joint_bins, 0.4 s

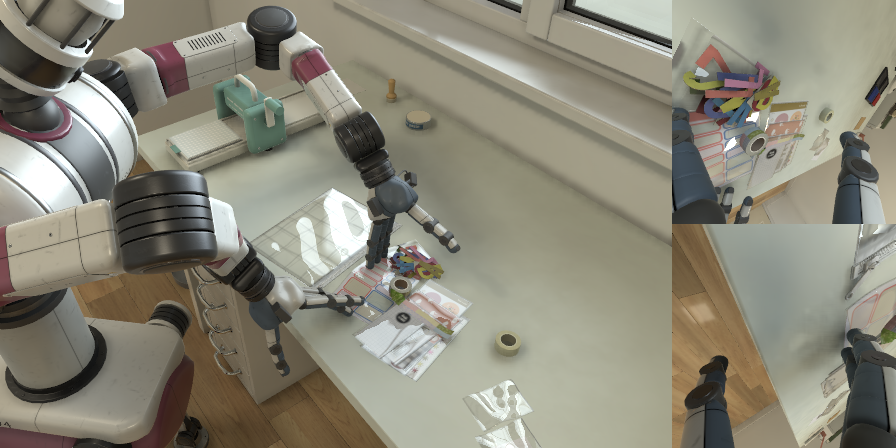R joints 140 -1 45 118 -126 -56 99, 577 4 -15, 54 5 -84, 66 59 46, 126, tips 0 -76 145, 23 77 145, 0 74 147, -23 103 129. L joints 121 48 74 102 74 40 39, 742 157 68, 51 -38 -78, 74 -28 62, 126, tips 0 76 145, 23 -101 131, 0 -101 130, -23 -101 130. Torso joints 72. Camera 760 -662 835, -15 74 -65, 98 17 -3

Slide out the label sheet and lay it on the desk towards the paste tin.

128 128 128 128 128 128 128 255 128 128 128 128 126 128 128 128 128 128 128 128 128 128 128 128 128 128 128 255 128 128 128 128 128 128 128 128 128 128 128 128 128
